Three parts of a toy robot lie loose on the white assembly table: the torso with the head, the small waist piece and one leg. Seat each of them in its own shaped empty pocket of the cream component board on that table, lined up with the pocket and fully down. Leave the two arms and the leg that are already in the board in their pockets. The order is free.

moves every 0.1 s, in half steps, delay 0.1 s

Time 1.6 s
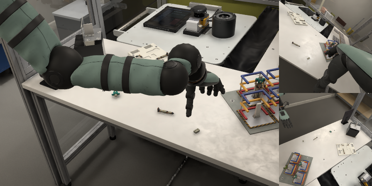C536 R526652437500600500556500583096t515488623i526605624m505606625r484606622l460602603e444596406

hold
E510498
E533495
E559491
E570489
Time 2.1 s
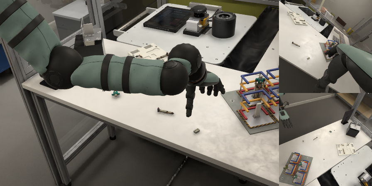C536 R526652437500600500556500583096t515488623i526605624m505606625r484606622l460602603e444596406

E559491
hold
hold
hold
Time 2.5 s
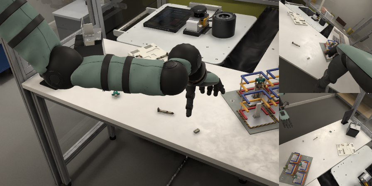C536 R526652437500600500556500583096t515488623i526605624m505606625r484606622l460602603e444596406

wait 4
Rm500499500
Rm500485500r501492501l500499501
Rm500453485r503462496l504480506
Rm500446465r505438470l511449497
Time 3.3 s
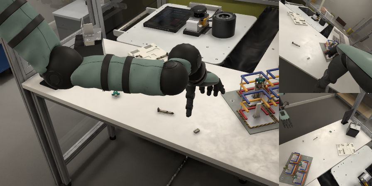C536 R526652437500600500556500583096t515488623i526605624m505595625r484600623l461600604e444596406

Ri500499500m500460454r504449450l512440470
Rm500484466r501476456l507462452
Rr500495478l502488465
Ri500501500m500499495r500499493l500499486
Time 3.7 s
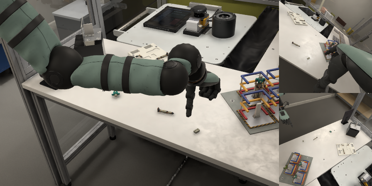C536 R526652437500600500556500583072t515488623i526604625m505544577r489540573l473537568e444596406

Rr500500495l500500495
Rr500501496 B503498500
Rl500501498 B513493500
B526486500
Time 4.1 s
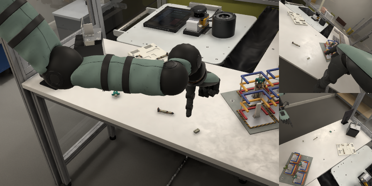C536 R527652437500600500556500583072t515488623i526605625m505544575r489540567l473537560e446596408

B537479500
B545475500
B549473500
B548474500
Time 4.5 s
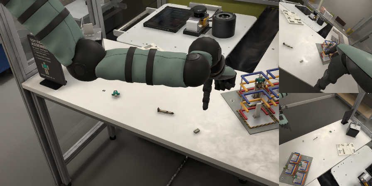C536 R545652446500600500556500583072t515488623i526605625m505544575r489540566l473537560e465596418

B543476500
B534481500
B523488500
B510495500
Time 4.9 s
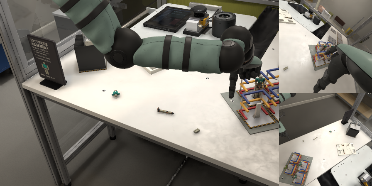C536 R563652456500600500556500583072t515488623i526605625m505544575r489540566l473537560e481596426

hold
hold
hold
hold
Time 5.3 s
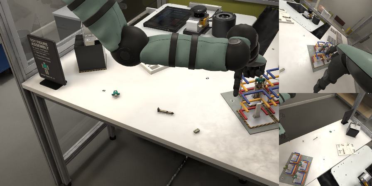C536 R564652456500600500556500583072t515488623i526605625m505544575r489540566l473537560e482596426

hold
R491508508501500501500t500503501i500497501
R481518515501500504500t500506501i499493501
R468530524503502506500t500509501i499491501
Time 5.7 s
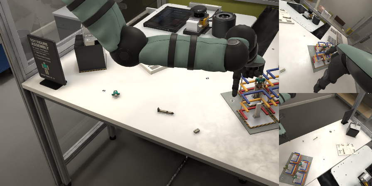C536 R562654458498600500555501583067t515491624i525601626m505544575r489540566l473537560e480597427

R461536532503502506500t500510500i499490500
R448548541502502509500t500510499i499491498
R445554544504504510500t500510494i499490494
R442558546504504510500t500510489i499491489
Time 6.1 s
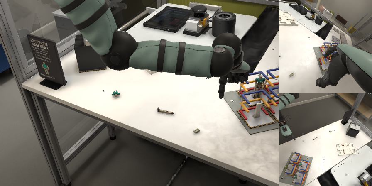C536 R551664466492600503557502582046t515505623i524587623m505544575r489540566l473537560e472602431

R442558546504502510500t500510486i499491487
R442558546504502510500t500510490i499491490
R441560545504504510500t500510495i499491495
R442562546505504509500t500511498i499490498
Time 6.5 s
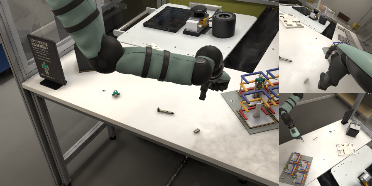C536 R536679478482598506559505581024t515520609i523573610m505544575r489540566l473537560e462606435

R442564546505502509500t500506499i499495500
R442564546504502510500t500503500i499495500
R442564546504504510500i500496500
R441566545505504509500
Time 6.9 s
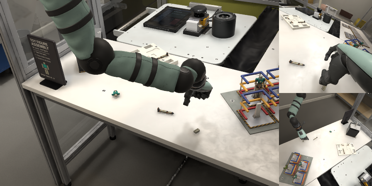C536 R524692487476597509560507580016t515524609i523567609m505544575r489540566l473537560e457608438

R442564544505502509500t500502500
R453556537504502507500t500499500
R464544529503502506500t500503499i500496499m500500498r500500499l500500499
R475530520503502503500t500501500i500500501m500500499r500500499
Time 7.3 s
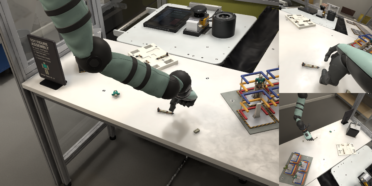C536 R513704496470594513561509579014t516525608i522564609m505544574r489540566l473537560e456608441

R487516512503502503500t500501500i500499500
R494508505t500501500i500502500m500500501r500500501
Rl500500501
hold
